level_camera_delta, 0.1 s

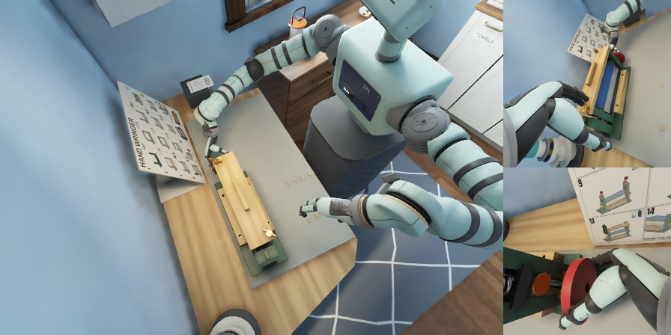R -158 801 427, 67 40 -63, -68 68 -29, 81, tips 12 -12 102, 18 90 104, 3 88 106. L 138 561 153, 0 100 1, 96 1 -26, 70, tips 13 2 105, 18 -81 106, 4 -81 106. Base. Camera 875, -5 89 45, 100 6 0

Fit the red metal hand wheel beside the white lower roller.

R500500500500500500493t500523504i499483504m501489501 L500500500500500500499t500500500i500500500m500500500 B500500500
